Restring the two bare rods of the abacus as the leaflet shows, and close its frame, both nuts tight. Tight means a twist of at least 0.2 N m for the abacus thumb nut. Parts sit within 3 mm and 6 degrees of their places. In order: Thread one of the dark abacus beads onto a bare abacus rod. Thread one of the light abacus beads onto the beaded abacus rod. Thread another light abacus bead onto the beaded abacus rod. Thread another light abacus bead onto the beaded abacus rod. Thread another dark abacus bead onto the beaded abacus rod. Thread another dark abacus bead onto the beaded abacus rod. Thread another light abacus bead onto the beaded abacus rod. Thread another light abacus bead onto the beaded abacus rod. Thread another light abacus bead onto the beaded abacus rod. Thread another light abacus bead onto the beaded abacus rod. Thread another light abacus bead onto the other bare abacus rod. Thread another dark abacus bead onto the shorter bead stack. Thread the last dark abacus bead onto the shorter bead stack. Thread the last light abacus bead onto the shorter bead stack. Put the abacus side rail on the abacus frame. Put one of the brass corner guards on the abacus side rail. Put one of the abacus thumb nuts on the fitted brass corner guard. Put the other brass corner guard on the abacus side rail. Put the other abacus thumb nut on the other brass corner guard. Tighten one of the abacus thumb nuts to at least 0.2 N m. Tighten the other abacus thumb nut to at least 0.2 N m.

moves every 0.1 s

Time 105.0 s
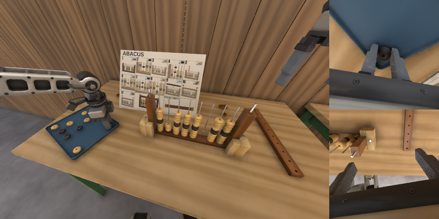C541 R584531309500600500600500498110e621504253 L436597334500600501481499598024e391517283 E501541

L518461498499507500500
L529458496499511500500e513479505
L536457495500514500500
L538458495500514500500
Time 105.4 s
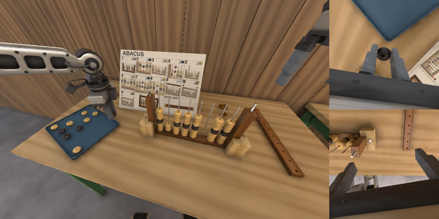C541 R584531309500600500600500498110e620504253 L447578333500600501496499600024e396509284 E501541

L538459495500514500500
L538459495500514500500
L538458495500514500500
L538459495499514500500e528479508
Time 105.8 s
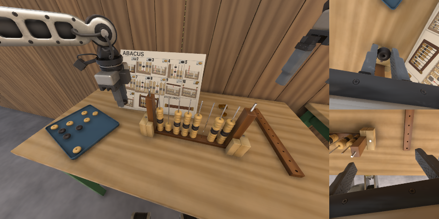C541 R584531309500600500600500498110e620504253 L464560331500600501517499599024e405501288 E501541

L537459495499515500500e530479507
L538461495500515500500e531482506
L542470495500516500500e533487508
L546481494500517500500e536491509
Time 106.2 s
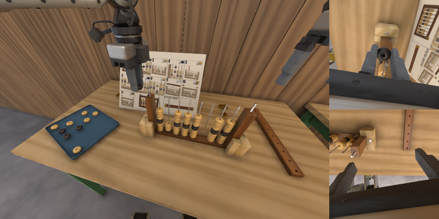C541 R584531309500600500600500498110e620504253 L481544328500600500539500592024e419493291 E501541

L548493494500518500500e537496510
L546501494500517499500e536500510
L537507495500514499500
L526509496500510499500
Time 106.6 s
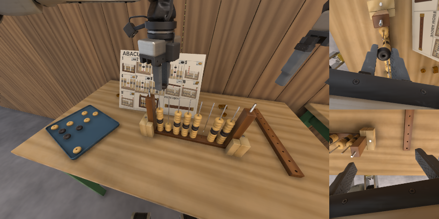C541 R584531309500600500600500498110e620504253 L498543326500600500558500581024e434493295 E501541

L513506499500505500500
L504502500
hold
hold
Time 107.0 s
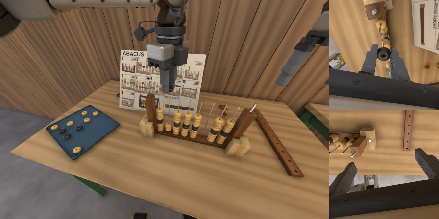C541 R584531309500600500600500498110e620504253 L503545325500600500564500577024e437494296 E501541

L500508500
L500516499
L500518499
L500515500
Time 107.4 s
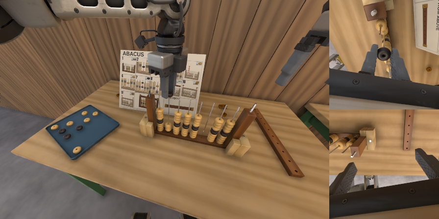C541 R584531309500600500600500498110e620504253 L503550325500600500564500577024e437496297 E501541

L501516500
L500519500
L500520500
L500518500
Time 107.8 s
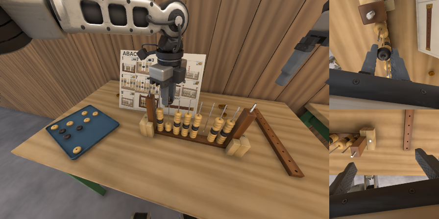C541 R584531309500600500600500498110e620504253 L503558325500600500564500577024e436499299 E501541

L500511500
hold
hold
hold
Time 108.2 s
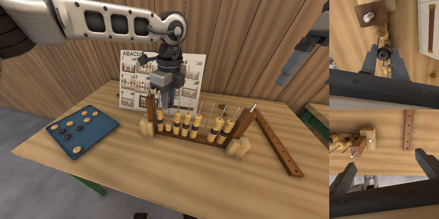C541 R584531309500600500600500498110e620504253 L503561325500600500564500577024e436500299 E501541

L500500500500500500515
L500500500500500500512
hold
hold
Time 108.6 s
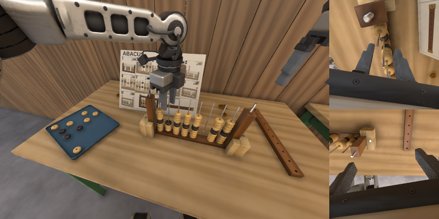C541 R584531309500600500600500498110e620504253 L503561325500600500564500577036e436500299 E501541

L500492500
L500478500
L496465500
L488458500e492481488
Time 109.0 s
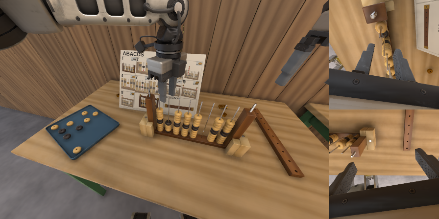C541 R584531309500600500600500498110e620504253 L502550325500600500564500577036e436497298 E501541

L474464501
L458479503
L449494503500500500500
L446502503
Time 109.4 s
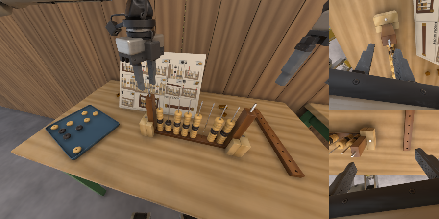C541 R584531309500600500600500498110e621504253 L484542326500600500564499577036e423494293 E501541

L447509503
L449518503e460512485
L452525502
L453526502
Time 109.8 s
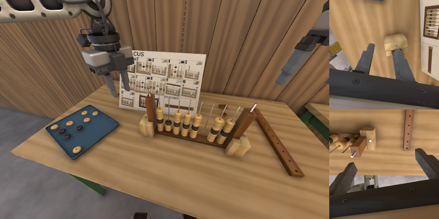C541 R584531309500600500600500498110e620504253 L462550327500600500564499577036e405499286 E501541

L452526503
L452526503
L453526502
L453526502e475517480
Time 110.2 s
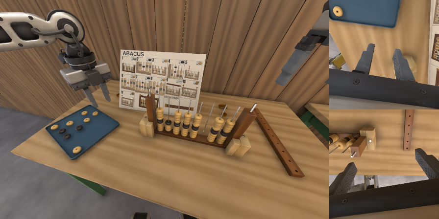C541 R584531309500600500600500498110e620504253 L441562328500600500564500577036e391508279 E501541

L452526503500499500500e477517479
L452526503e480516479
L452527502
L453526503
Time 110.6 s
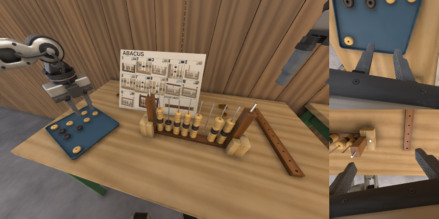C541 R584531309500600500600500498110e620504253 L421573329501600500563499578036e382515270 E501541

L454527502
L456527502
L465527502
L479526501
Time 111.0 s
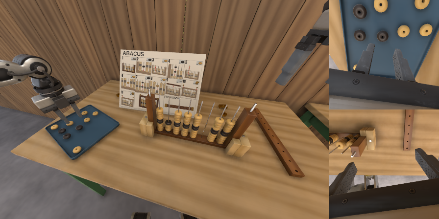C541 R584531309500600500600500498110e620504253 L404585330501600500563500578036e377522264 E501541

L491519500
L498508500
L500501501
hold
hold
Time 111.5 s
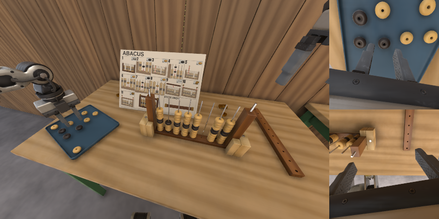C541 R584531309500600500600500498110e620504253 L403588331500600500563500578036e377524263 E501541

L500509500
L501516501
L500518500e502499504
L500515500e501499502
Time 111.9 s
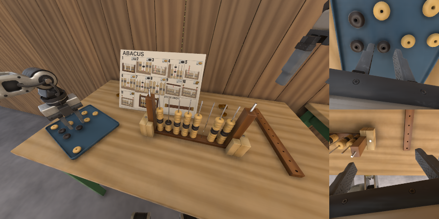C541 R584531309500600500600500498110e620504253 L403594331500600500563500578036e378524264 E501541

L500512500
L500512500
hold
L500502500
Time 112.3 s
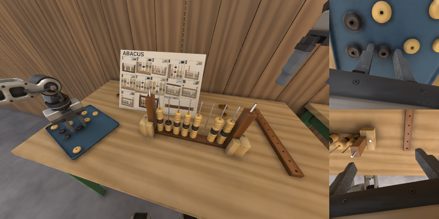C541 R584531309500600500600500498110e620504253 L403598331500600500563500578036e378525265 E501541

hold
L500500500500500500481
hold
hold
hold
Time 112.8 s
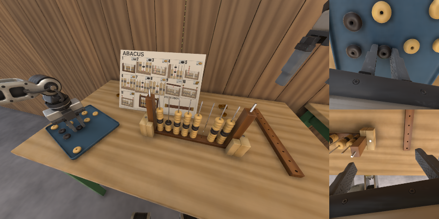C541 R584531309500600500600500498110e620504253 L403598331500600500563500578024e378525265 E501541

L502492500
L505478500
L516468499500500500490
L531466498
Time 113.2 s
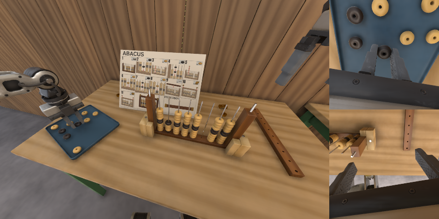C541 R584531309500600500600500498110e621504253 L406590331500600501563499578024e378523265 E501541

L542467498
L546468497
L547469497e514481517
L547469497
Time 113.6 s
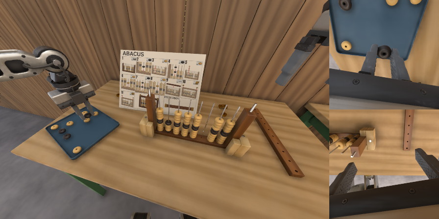C541 R584531309500600500600500498110e620504253 L425576329500600500563500578024e382517271 E501541

L547469498
L547470497
L547470497
L547469497
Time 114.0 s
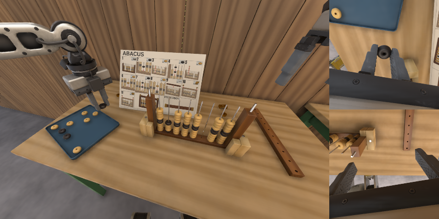C541 R584531309500600500600500498110e620504253 L445563328500600500563500578024e392509280 E501541

L547469498e531476518
L547469498500501500500
L548470497
L548471497
